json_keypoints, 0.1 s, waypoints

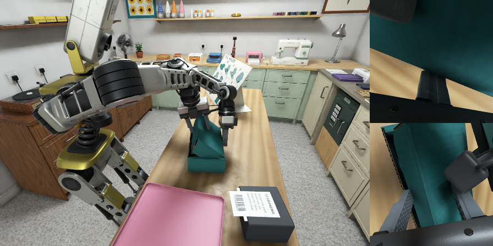R 462 -38 125, 25 9 -96, 97 0 25, 57. L 567 -29 47, 0 -34 -94, 0 94 -34, 0. Base. Camera 465 -660 514, -9 86 -51, 100 9 -2
{"right": {"points": [431.3, -49.1, 240.3, 424.4, -38.2, 115.0, 498.7, -38.2, 134.4]}, "left": {"points": [566.8, 11.7, 160.0, 567.0, -19.8, 43.8, 567.1, -38.6, 50.6]}, "base": [0.0, 0.0, 0.000]}

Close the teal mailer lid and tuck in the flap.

{"right": {"points": [433.5, -49.3, 223.0, 427.5, -38.6, 97.7, 501.1, -38.4, 117.3]}, "left": {"points": [565.3, 11.1, 160.0, 567.1, -20.0, 43.7, 567.2, -38.8, 50.4]}, "base": [-0.1, 0.0, 0.000]}
